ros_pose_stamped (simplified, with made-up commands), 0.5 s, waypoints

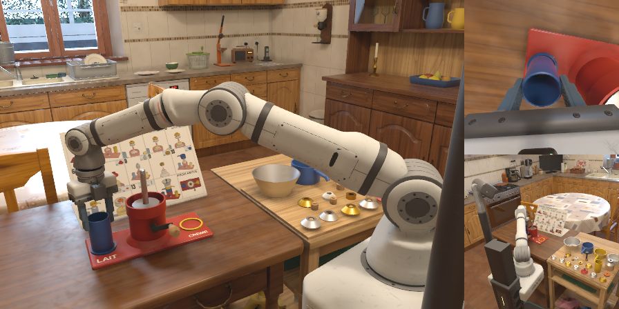R 659 420 94, 0 0 -100, 7 -100 0, 55. Base. Camera -256 676 582, 75 -57 -33, -61 -79 -3
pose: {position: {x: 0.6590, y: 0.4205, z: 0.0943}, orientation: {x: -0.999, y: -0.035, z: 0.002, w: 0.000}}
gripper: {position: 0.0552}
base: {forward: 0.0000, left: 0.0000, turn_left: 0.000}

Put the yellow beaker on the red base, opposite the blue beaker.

pose: {position: {x: 0.6594, y: 0.4206, z: 0.1016}, orientation: {x: -0.999, y: -0.036, z: 0.002, w: 0.000}}
gripper: {position: 0.0662}
